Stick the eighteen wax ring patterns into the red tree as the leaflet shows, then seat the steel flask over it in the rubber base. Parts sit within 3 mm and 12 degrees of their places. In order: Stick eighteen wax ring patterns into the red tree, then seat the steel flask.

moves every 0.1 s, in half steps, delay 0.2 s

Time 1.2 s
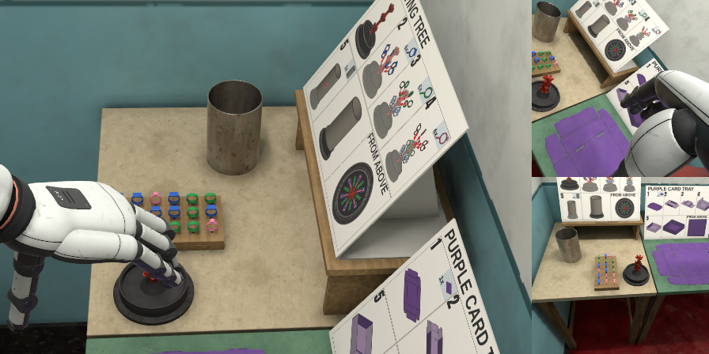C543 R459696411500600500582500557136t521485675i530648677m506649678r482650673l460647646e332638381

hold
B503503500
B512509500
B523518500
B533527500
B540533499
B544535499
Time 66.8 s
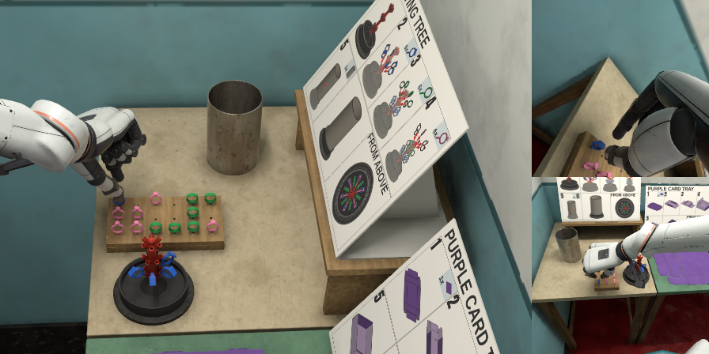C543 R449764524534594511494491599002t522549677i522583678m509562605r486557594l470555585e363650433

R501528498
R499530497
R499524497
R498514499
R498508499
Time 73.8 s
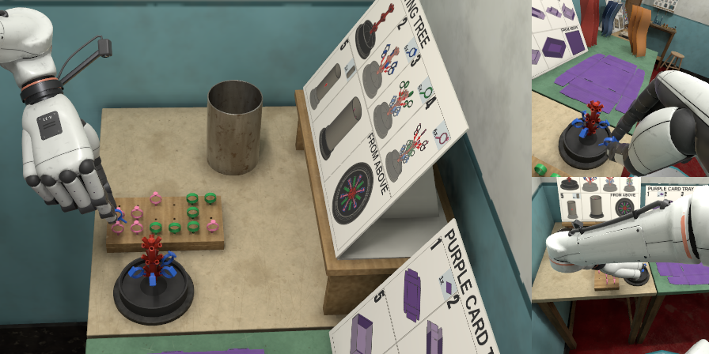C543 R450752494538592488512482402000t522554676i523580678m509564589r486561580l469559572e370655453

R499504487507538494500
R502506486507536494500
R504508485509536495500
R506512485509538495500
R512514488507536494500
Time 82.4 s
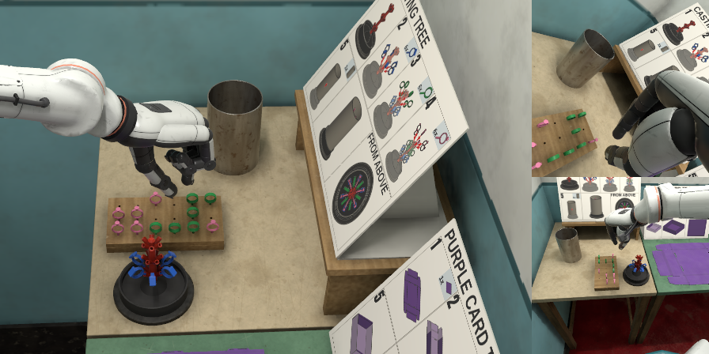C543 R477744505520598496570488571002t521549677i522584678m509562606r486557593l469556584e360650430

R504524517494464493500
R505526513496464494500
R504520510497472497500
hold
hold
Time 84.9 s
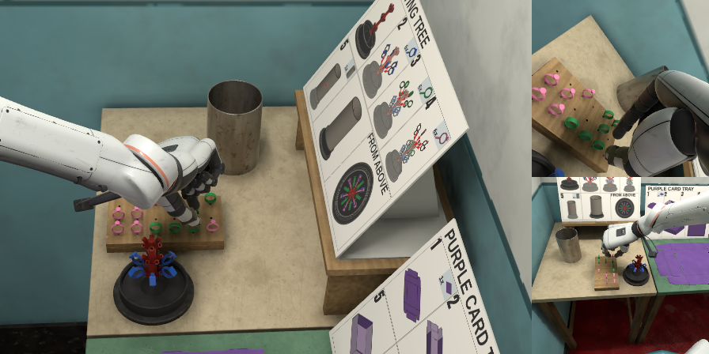C543 R482767510535593511494491599002t521549677i522584678m509562606r486557593l469556584e384655438

R499520497
R499516497
R498508499
hold
hold
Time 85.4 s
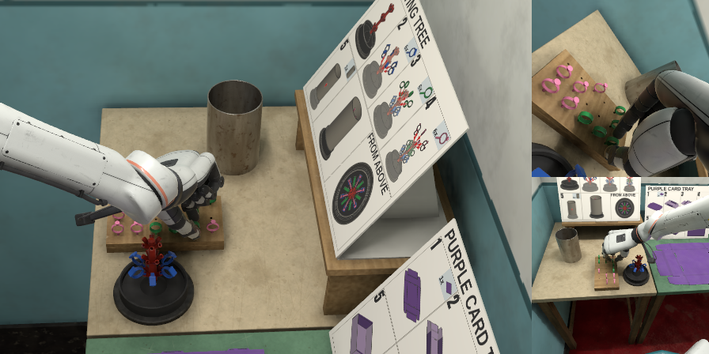C543 R482773510535593511494491599002t521549677i522584678m509562606r486557593l469556584e387656440

hold
Rt500503500i501497500
Rt500505500i501494500
hold
Rt500504500i500494500
Rt500504500i501495500
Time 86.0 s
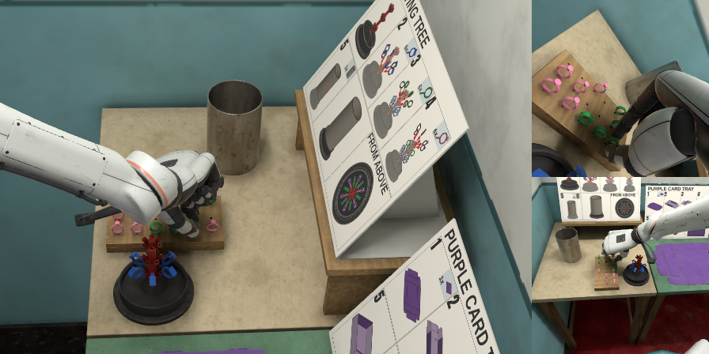C543 R482773510535593511494490599000t522553677i523580679m509562606r486557593l469556584e387657440

Rt500504500
Ri500498499
R499492497t500503498i500494498m500500499l501500499
R499486497t500507497i501491497m500499495r500500496l501501496
R498476499
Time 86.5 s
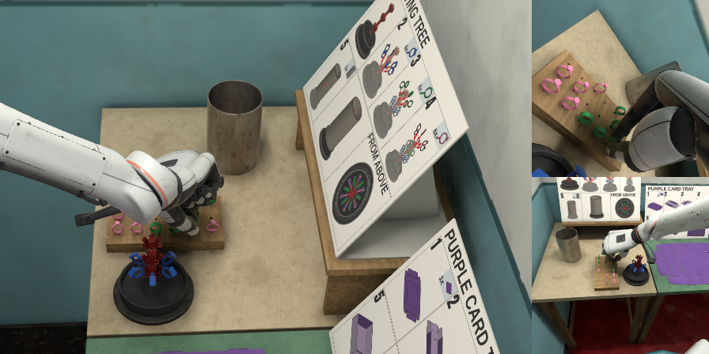C543 R482773510535593511494490599000t522556677i523576679m509562606r486557593l470556584e387657440

R498466499t501507498m500500495r500500496l501501496
R498454499m500500495r499500496l501501497
R501448498r499500496l500501497
R505446489500500511500m500500496r500501496l500500497
R510450476497500523500m500500496r500501496l500501497
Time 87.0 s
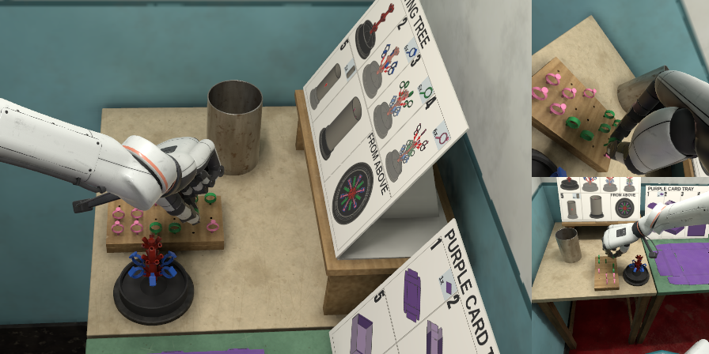C543 R482764510535593511494490599000t521556676i523574678m509561598r486557587l470557578e383655438

R515456465496502531500
R515462459495502537500m500500496r500501497l500501497
R516468452494502539500
R518472447493502541500m500501497r499502498l500501498
R517480444493502541500
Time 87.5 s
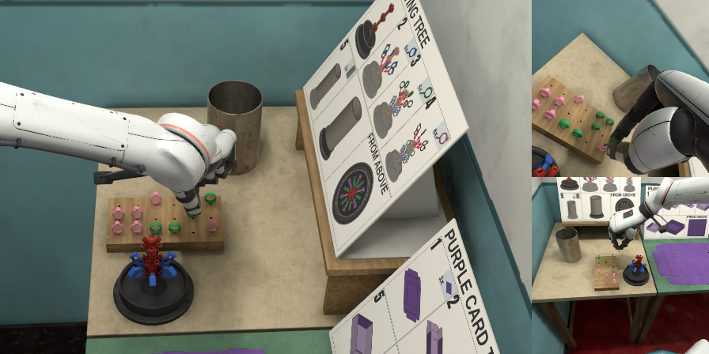C543 R484752502512599508497492600000t521556676i523574678m509561592r486558582l469559574e387656437

R514488447493500541500m500502498r499502498
R510494452496500540500
R508502456494500539500
R501510461494500534500
R491516470496500529500
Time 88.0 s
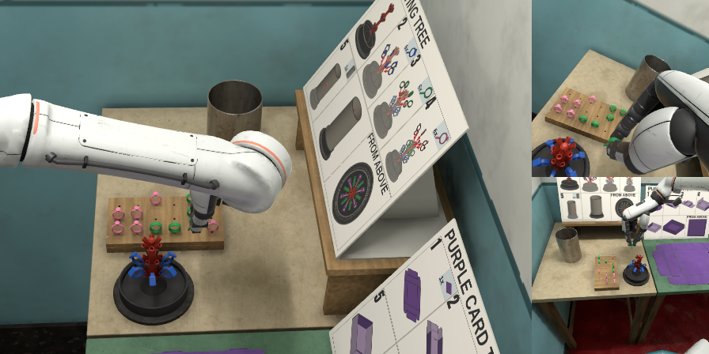C543 R486748488476597505500495600000t521556676i523574678m509564589r485560580l469560572e405665436

R477524482499498517500
R469530491499498506500
R473524497
R483514499
R491506501
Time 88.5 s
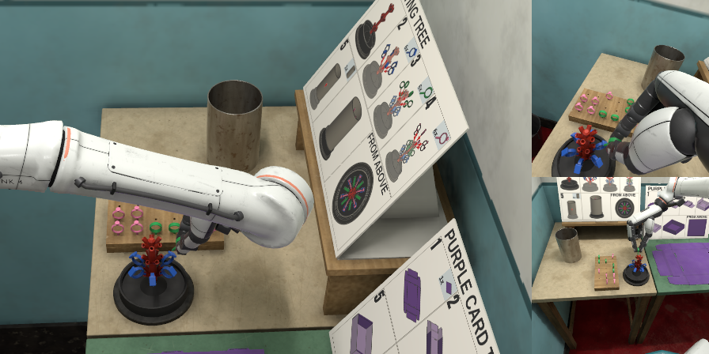C543 R481754482460591503500497600000t521556676i523574678m509564589r485560580l469560572e413671435

hold
hold
hold
R498498499
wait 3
R496500500498500506500
R495502502498498510500
R495506502499498508500
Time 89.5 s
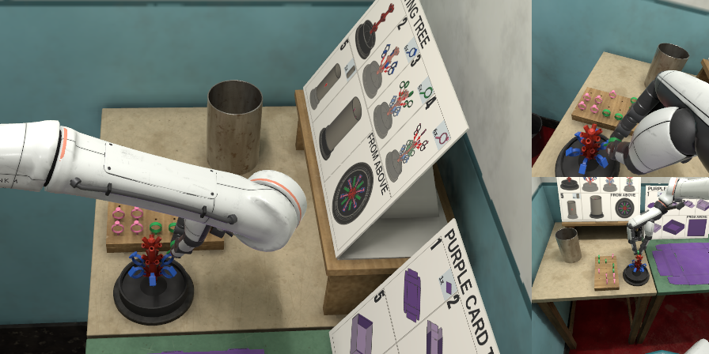C543 R479755482460591502500497600000t521556676i523574678m509564589r485560580l469560572e412670435

R492506499
R490504498
R492504499
R492506499
R490506498
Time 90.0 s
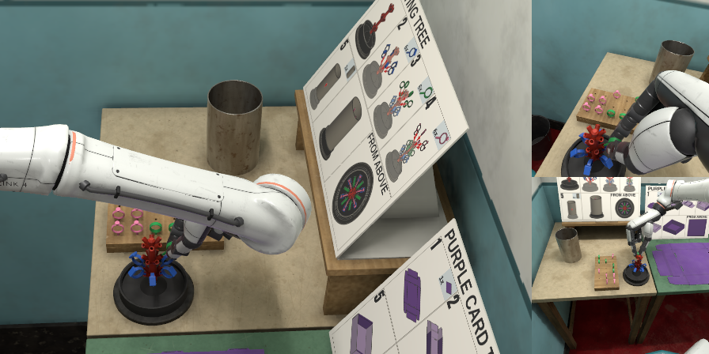C543 R478757482455589501499499600000t521556676i523574678m509564589r485560580l469560572e414672436

R492504499
R494502499
hold
hold
hold
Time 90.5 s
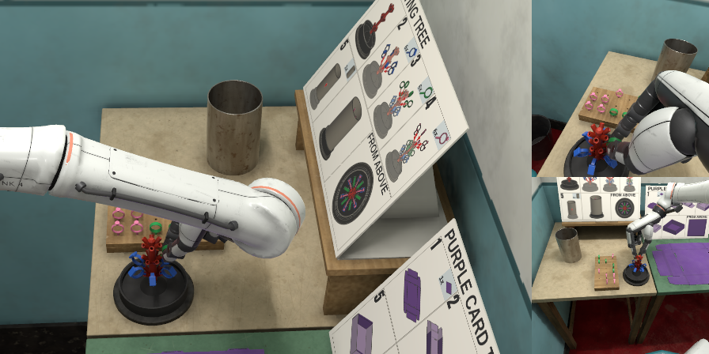C543 R476758482455589501499499600000t521556676i523574678m509564589r485560580l469560572e413671436

Rt501504499i500497499
R496500498t500501500i500499500
Rt500499500i500501500
Rt500498500i500501500
R498498499t500498500i500502500
Rt501497500i500503500
